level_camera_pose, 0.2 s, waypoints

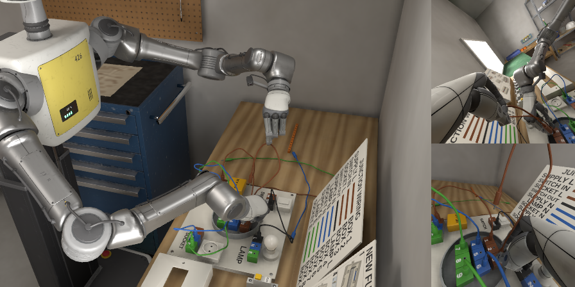R 68 911 948, -13 93 33, 90 -3 44, 0, tips 17 40 134, 17 61 135, 7 48 68, -11 47 60. L 131 675 999, -5 94 -34, 12 34 93, 0, tips 19 -46 123, 19 -58 124, 7 -48 67, -11 -46 60. Base. Camera 966, -2 56 83, 100 3 0
R517728487487593533590497544000t500500500i500500500m500500500r500500500 L533669500495594466512534593000t500500500i500500500m500500500r500500500 B500500500

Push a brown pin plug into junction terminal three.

R516730487487593533590497544000t505540478i508462477 Lt502483491i503515491
